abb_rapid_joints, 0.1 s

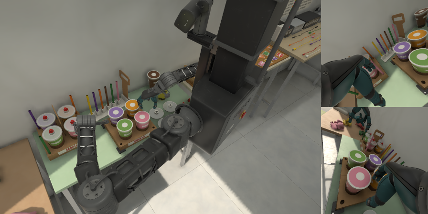R joints 49 37 -76 126 32 -71 46, 394 8 172, -1 2 -100, 77 64 0, 60, tips 15 10 125, 24 83 126, 6 86 126, -10 40 66. L joints 87 93 -101 125 70 -42 20, 451 364 223, 0 0 -100, -94 34 0, 89, tips 14 5 124, 24 -98 126, 6 -99 125, -10 -40 66. Torso joints 449. Base. Camera -206 662 1151, 41 -53 -74, -75 -66 6
T_ROB_R: MoveAbsJ [49.4,36.7,-75.7,126.3,32.5,-71.1,46.0], vmax, fine, tool0;
T_ROB_R: g_MoveTo 60.0;
T_ROB_R: Set_thumb [14.9,9.6,125.0];
T_ROB_R: Set_index [23.7,83.0,125.6];
T_ROB_R: Set_middle [6.0,86.2,125.6];
T_ROB_R: Set_ring [-9.9,40.4,66.2];
T_ROB_L: MoveAbsJ [86.8,92.9,-101.5,125.0,69.6,-42.3,19.5], vmax, fine, tool0;
T_ROB_L: g_MoveTo 88.8;
T_ROB_L: Set_thumb [14.5,5.2,124.3];
T_ROB_L: Set_index [23.9,-98.4,125.7];
T_ROB_L: Set_middle [6.1,-98.9,125.2];
T_ROB_L: Set_ring [-9.9,-40.0,65.9];
Set_torso [449.2];
Set_base [0.0,0.0,0.0];

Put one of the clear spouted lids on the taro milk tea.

T_ROB_R: MoveAbsJ [47.9,45.7,-75.8,127.2,33.9,-63.9,42.5], vmax, fine, tool0;
T_ROB_R: g_MoveTo 46.6;
T_ROB_R: Set_thumb [14.8,17.6,125.0];
T_ROB_R: Set_index [23.7,78.1,125.6];
T_ROB_R: Set_middle [6.0,80.2,125.6];
T_ROB_R: Set_ring [-10.1,39.7,66.4];
T_ROB_L: MoveAbsJ [86.9,92.9,-101.4,125.0,69.7,-42.5,19.4], vmax, fine, tool0;
T_ROB_L: Set_thumb [14.6,5.5,124.2];
T_ROB_L: Set_ring [-9.9,-40.5,65.4];
